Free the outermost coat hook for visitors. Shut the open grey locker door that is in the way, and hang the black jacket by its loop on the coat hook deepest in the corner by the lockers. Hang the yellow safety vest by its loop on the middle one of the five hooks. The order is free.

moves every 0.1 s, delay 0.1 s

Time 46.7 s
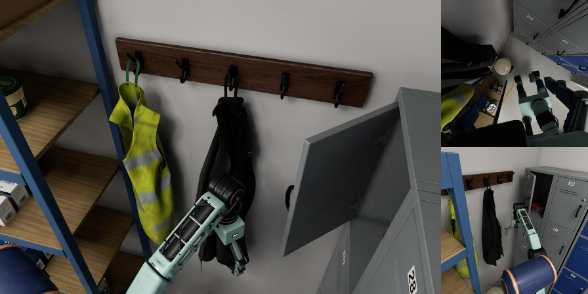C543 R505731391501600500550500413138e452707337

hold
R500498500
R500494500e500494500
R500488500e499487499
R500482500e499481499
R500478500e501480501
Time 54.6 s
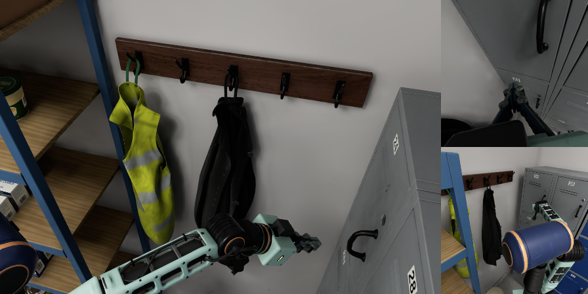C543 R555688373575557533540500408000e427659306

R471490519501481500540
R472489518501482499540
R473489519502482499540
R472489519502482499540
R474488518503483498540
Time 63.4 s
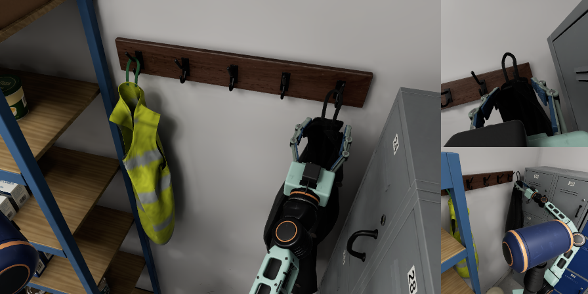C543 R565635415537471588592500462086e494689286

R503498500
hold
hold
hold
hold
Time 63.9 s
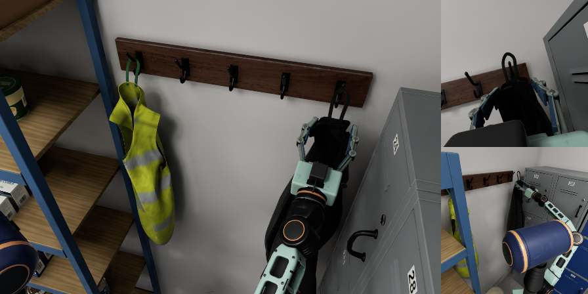C543 R568635415537471588592500461086e496690287

R498498499
R498497499
hold
hold
hold
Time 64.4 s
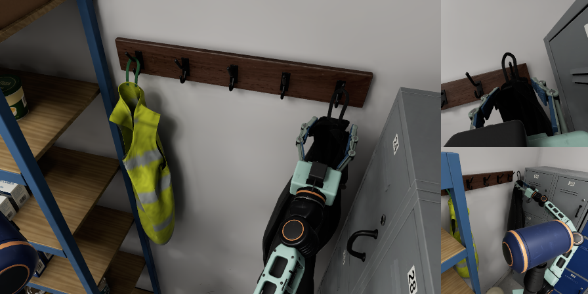C543 R567634415537471588592500461086e495690287

R501499504
R503499510
R505499516
R507499519
R506499519
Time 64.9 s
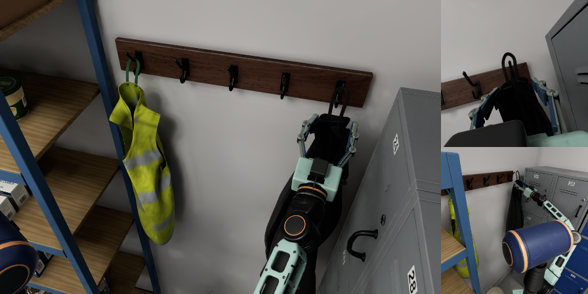C543 R569635419537471588592500461086e497690291

R505499517
R503500515
R503502513
R502503511
R502504508
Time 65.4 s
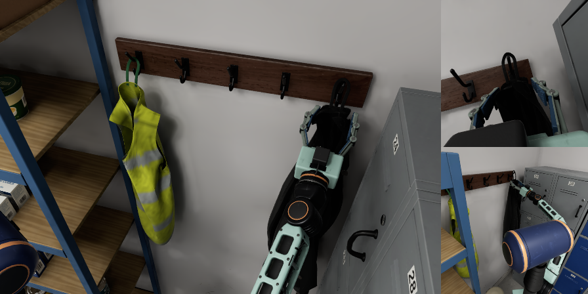C543 R572636428537471588592500461086e501690300

R501506506
R500508504
R499509503
R499508501
R500506500
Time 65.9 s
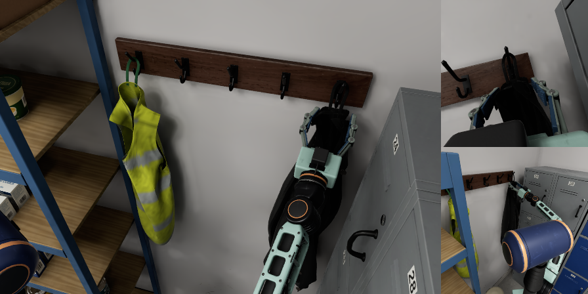C543 R573641432537471588592500461086e503693301

R500504500
hold
R498499500
hold
hold
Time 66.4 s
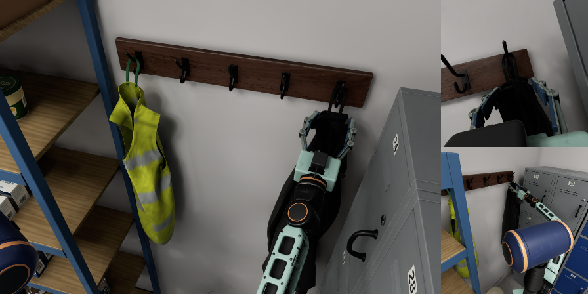C543 R574643433537471588592500461086e505695301

R499499499500500500525
hold
hold
R501502501
hold
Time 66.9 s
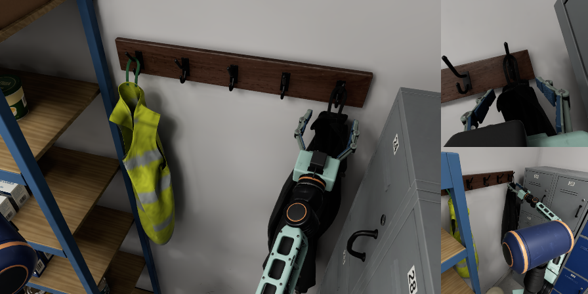C543 R573643432537471588592500461112e504695301

hold
hold
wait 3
R501501501
hold
hold
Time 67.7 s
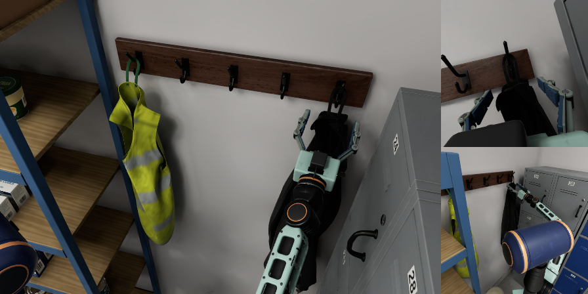C543 R573643433537471588592500461113e505695301

R500500500
hold
R500500499
R498501494
R494501487
R490502475
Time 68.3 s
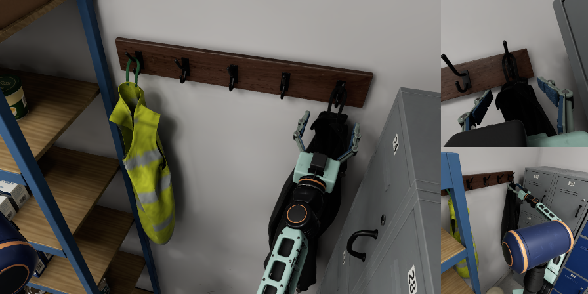C543 R573644431537471588592500461113e505695300

R486504466
R483504461
R481504462501499500500
R477504467501498500500
R474503473500497500500
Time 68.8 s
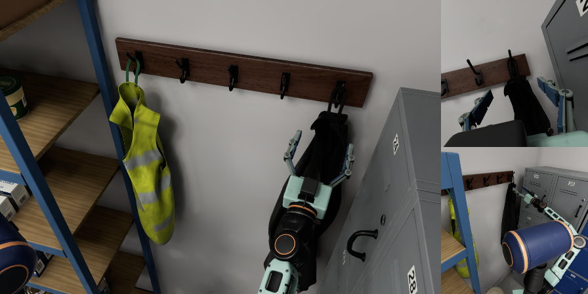C543 R564646412537470588592500461113e499697281

R466501482500495500500
R459500491500493500500
R452499499500491499500
R448498505500490499500
R447498508500489500500
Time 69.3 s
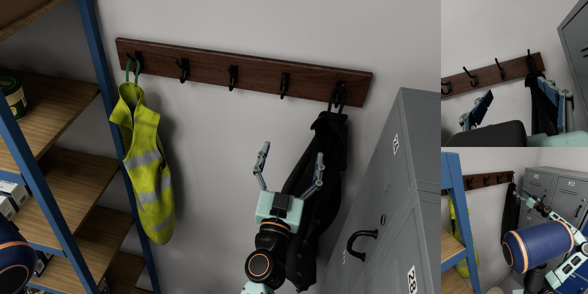C543 R542646406527469591596500472113e492700268

R445497510500489500500
R444498510500489500500
R445498511500490500500
R446499512500490500500
R445499513500490500500
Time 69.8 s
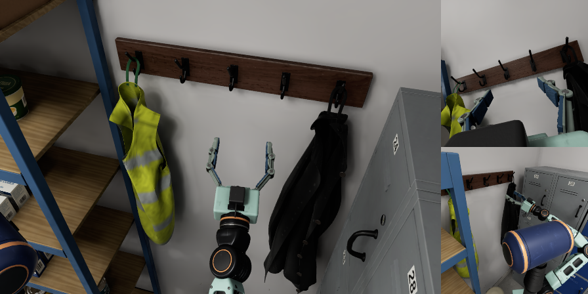C543 R512645411510469595599501490113e489699265

R447500514500490499500
R446500515500490499500
R447501516500491500500
R448502517500492500500
R446502518501491500500e513496522
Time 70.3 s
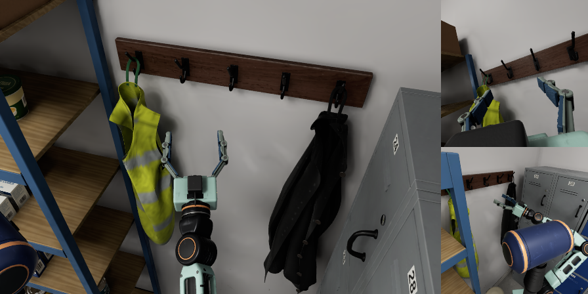C543 R483645419493470595600500507113e491697270

R448502519500491500500e514496526
R451502519500492500500e512494528
R454502520500493499500
R460501524500495499500
R468500527500497500500
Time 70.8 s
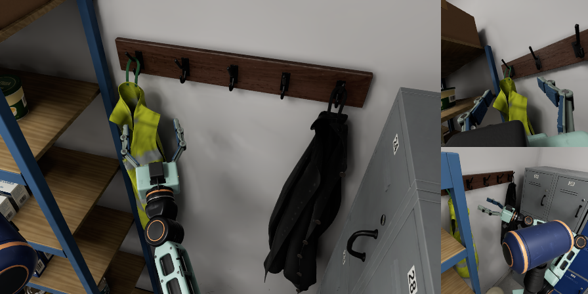C543 R455646430480469593598500521113e496693284

R474499528500497500500
R479498527
R487499521
R492500513
R497499505e503501510
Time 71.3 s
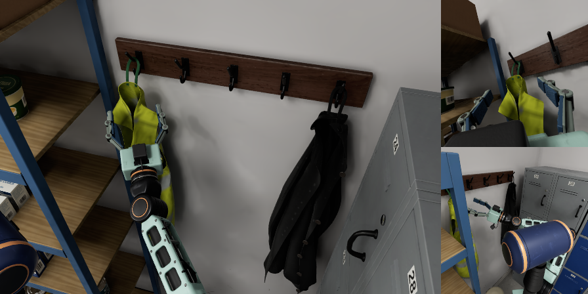C543 R444645444477470592597500524113e497686301

Re504503505
R501500500
hold
R499500501
R498500506
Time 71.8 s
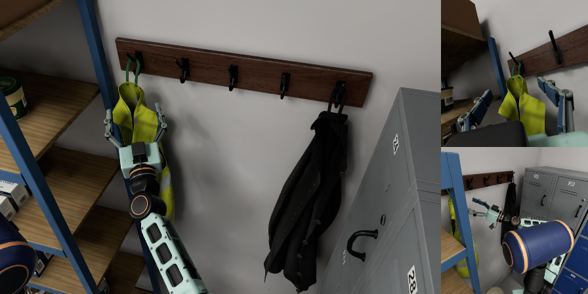C543 R443645445477470592597500524113e498686304

R496499512
R493498522
R491497530
R490497533
R490497532
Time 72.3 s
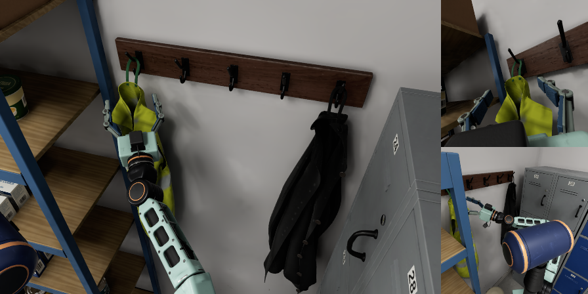C543 R441644454477470592597500525113e496684313

R493497526
R495498520
R497499512
R498500507
R500500503
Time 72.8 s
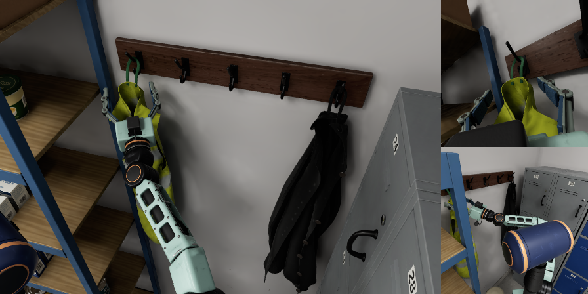C543 R437643468477470592597500524113e493681326

hold
R500500500
R499500500501500500460
R500500500501500500460
R500500500500500500460
R500500500500500500460
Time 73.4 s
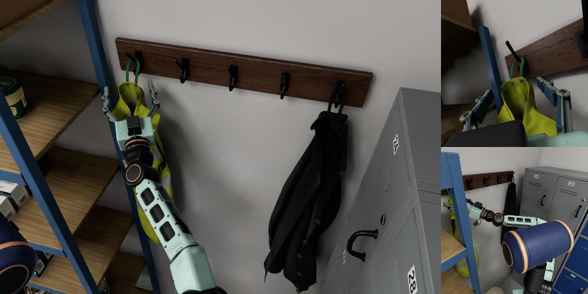C543 R437643468477469592597500524104e493682328

R500500500500500500460
R501500500500500500460
R500500499500500500460
R499499499500500500490
R500500500500500500490
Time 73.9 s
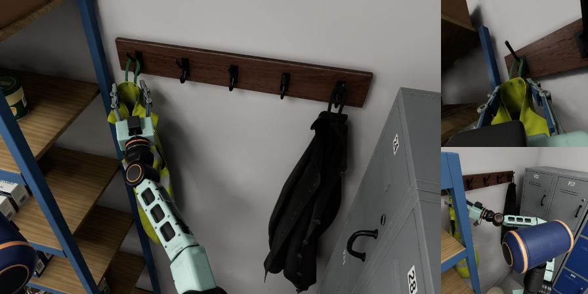C543 R437643468477469592597500524065e493682327

R501500501500500500490
hold
hold
hold
hold
hold
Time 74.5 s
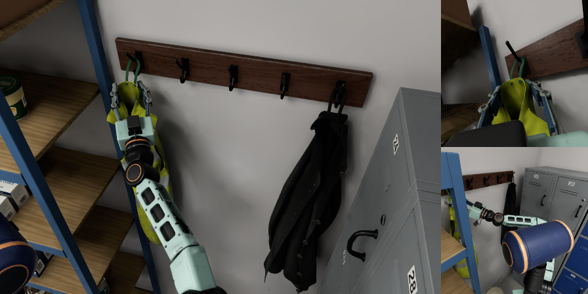C543 R437643468476469592597499525063e493682328

R500499498497500501500
R500498496494500502500
R499496492491501503500
R499493490489501504500
R497489490490500504500
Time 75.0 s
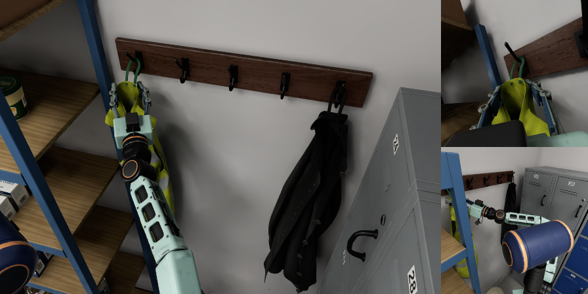C543 R436642466477478595597505524063e485675321

R496485490493500502500
R497480490496500501500
R496477489
R497477486
R497478482
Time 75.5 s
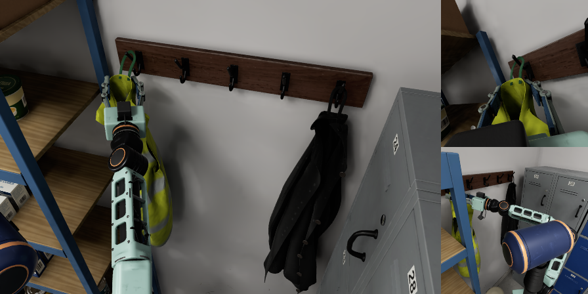C543 R434633461478487597597510524063e463664309

R497483476500500500500
R499489471
R504495470
R512498470
R523500475500500500500
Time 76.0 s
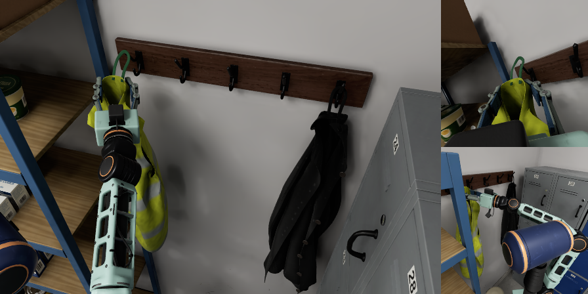C543 R435626446478487597597510523063e456663297

R533500480
R541501484
R546501485
R547501486
R546501487
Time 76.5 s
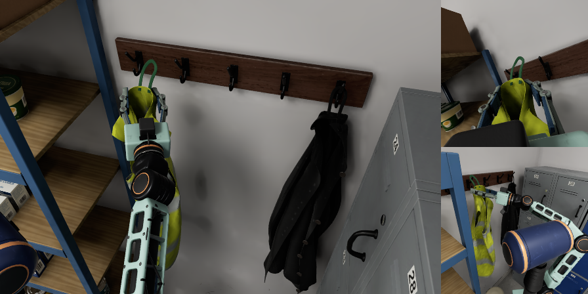C543 R455626435478487597597510524063e464669287

R547501487e514509495
R548500487e513508496
R545500489e514507499
R543500492e514507502
R538501496e513506505
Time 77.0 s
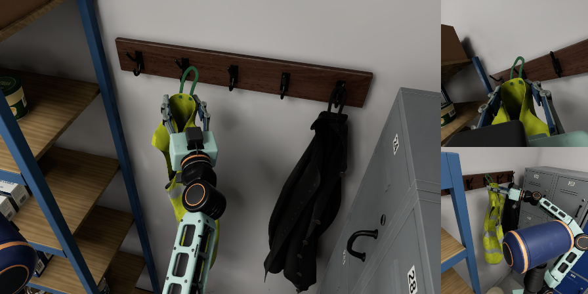C543 R481627429478487597597510524063e473674285

R534501499e512504507
R528500502e511503509
R523500504e510502510
R517500504e507501508
R511500502e504501505
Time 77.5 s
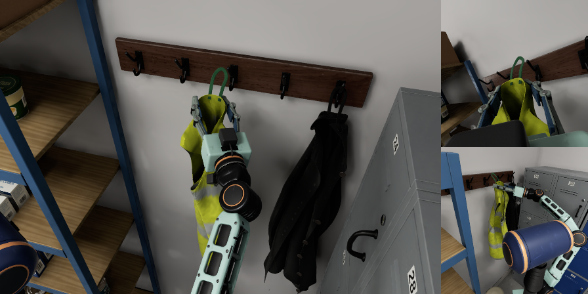C543 R496627429478487597597510524063e480676290

Re502501502
hold
hold
R500500500
R500500501
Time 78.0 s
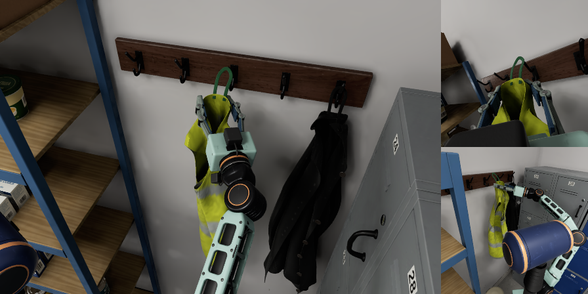C543 R499627429478487597597510523063e481677291

R501500505
R502500510
R502501517
R503502521
R504506520
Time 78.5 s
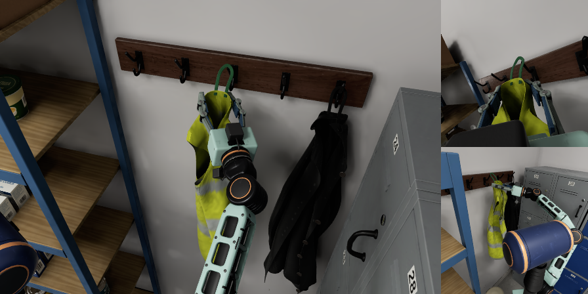C543 R500628435478487597597510523063e483676295

R504510516
R504513512
R503515510
R502516509501500500500
R503515508
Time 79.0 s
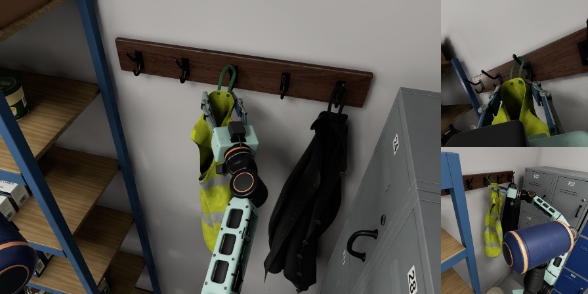C543 R502634443478487597597510523063e488678300

R502513507502500499500
R502511507504500498500
R501510508507500498500
R502508508509500498500
R502506507509500498500
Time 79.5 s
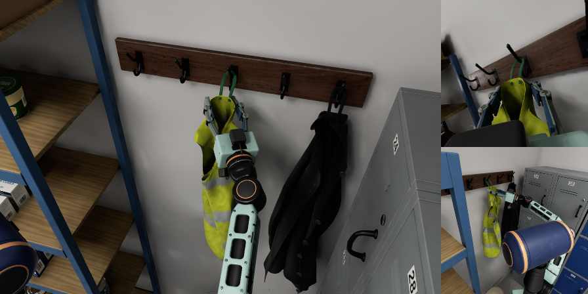C543 R503641447478479595597506524063e497686301

R501503505506499498500
R500501502
R500500500501500499500
hold
hold
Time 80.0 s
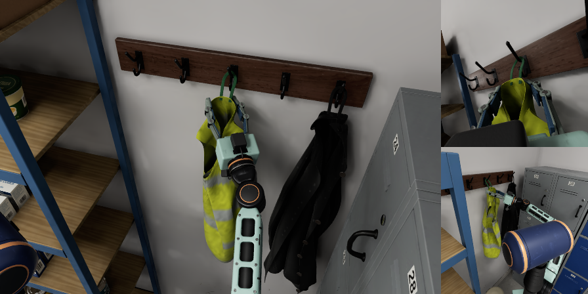C543 R503642449477472593597501524063e505695304

R500500500500500500540
R500500500501500500540
R500500500500500500540
hold
R499500500500500500500
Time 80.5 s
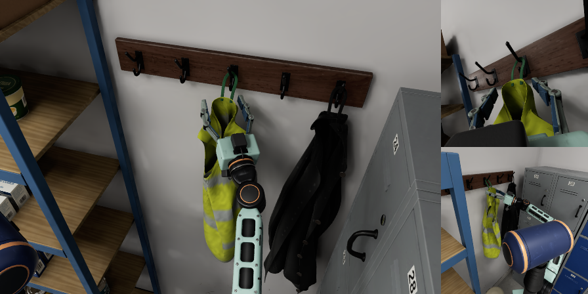C543 R504642449477472593597501524098e506696304

hold
R500500499
R501500494
R502501486
R506502474
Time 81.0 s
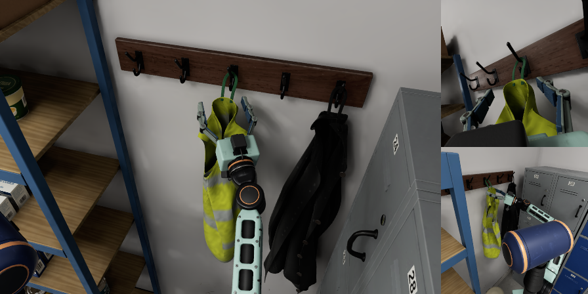C543 R504642447477472593597501524108e505696303

R508502463500501500500
R508503457500503500500e488503459
R508503455500505499500e484502456
R509503456500506499500
R509503458500507499500
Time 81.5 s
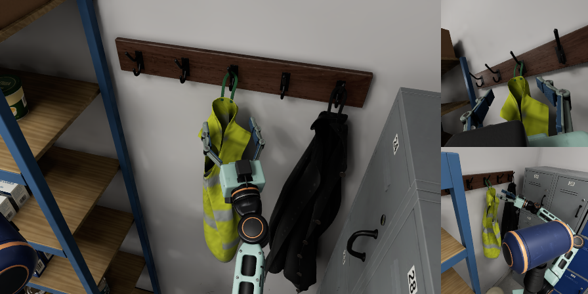C543 R508644426483472594598501518108e501698284

R507503469500506499500
R504502481500504499500
R502501493
hold
R500500500
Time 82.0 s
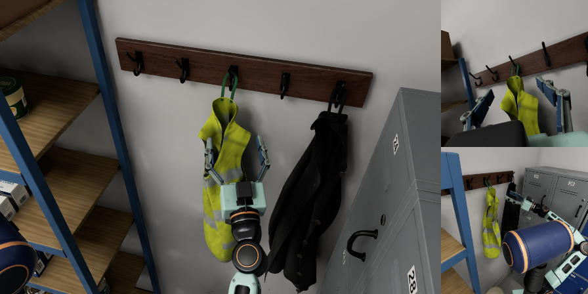C543 R511645413490472595600500510108e494700270

hold
hold
hold
hold
hold
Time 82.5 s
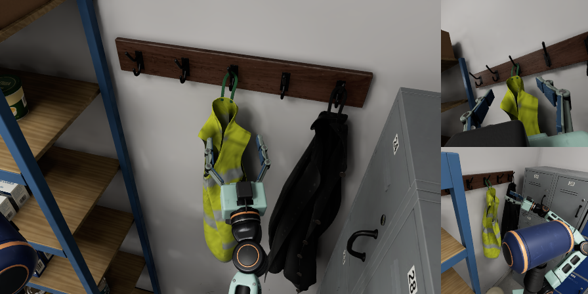C543 R510645413490472595599500510108e494700270

hold
hold
hold
hold
hold
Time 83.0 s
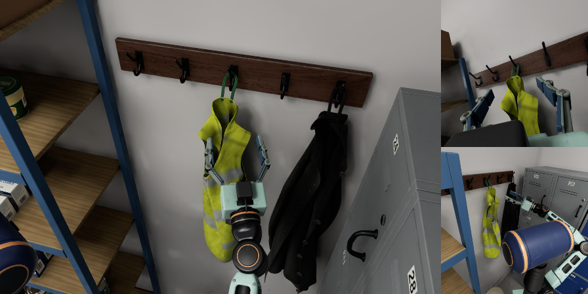C543 R510645413490472595599500510108e494700270

done
